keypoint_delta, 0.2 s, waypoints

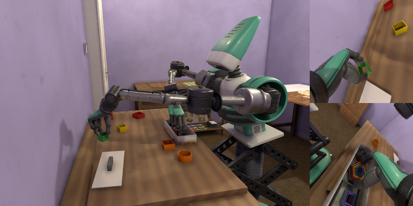R 113 405 1055, -3 100 -1, 19 0 -98, 61, tips 15 8 125, 24 84 125, 7 84 125, -10 42 56, -22 42 51. L -241 360 894, -1 100 1, 80 1 -60, 32, tips 15 -20 124, 24 -67 125, 6 -68 126, -10 -43 56, -22 -42 51. Base. Camera 1282, -1 24 97, 100 3 0

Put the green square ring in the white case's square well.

R501485500499501505501501496t500499500i500502500m500501500r500499501l500499501 L500500500488499509512499491t501489498i499507498m501505498r500500500l500500500 B500500500
